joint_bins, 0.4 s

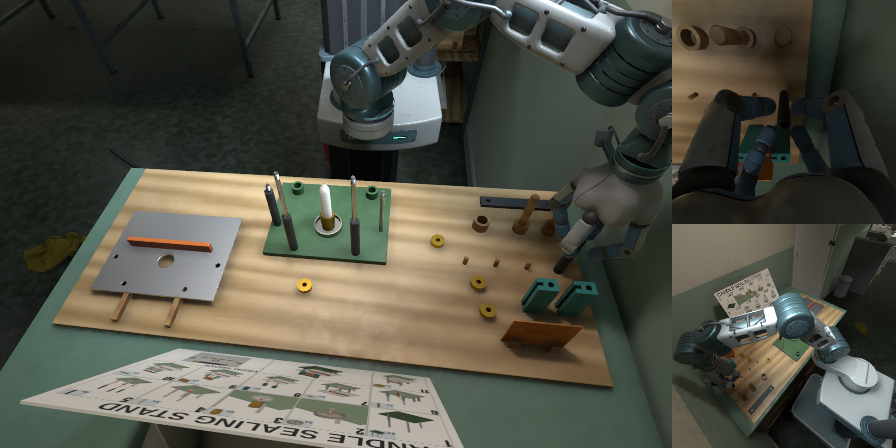R joints -7 -43 35 74 1 71 8, 525 373 957, 0 0 -100, 75 66 0, 34, tips 0 -27 157, 26 0 157, 0 27 158, -26 0 157. Torso joints 572. Base. Camera 927 31 1500, -61 -9 -78, -7 100 -6

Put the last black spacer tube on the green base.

128 128 128 128 128 128 128 37 128 132 128 125 128 128 128 124 128 132 128 128 128 128 128 128
